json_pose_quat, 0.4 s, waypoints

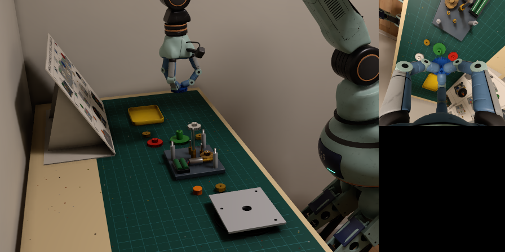R 513 23 170, -1 1 -100, 100 -2 -1, 10, tips 0 -13 132, 11 6 132, -11 6 132. Base. Camera 779 1306 621, -20 -90 -40, -97 23 -3
{"arm": {"position": [0.513, 0.023, 0.170], "rotation": [0.005, -0.713, -0.701, 0.001], "gripper": 0.010, "thumb": [0.000, -0.013, 0.132], "index": [0.011, 0.006, 0.132], "middle": [-0.011, 0.006, 0.132]}, "base": [0.000, 0.000, 0.000]}

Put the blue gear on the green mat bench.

{"arm": {"position": [0.538, -0.058, 0.066], "rotation": [0.003, -0.770, -0.638, 0.005], "gripper": 0.000, "thumb": [0.000, -0.007, 0.128], "index": [0.003, 0.001, 0.125], "middle": [-0.002, 0.001, 0.125]}}
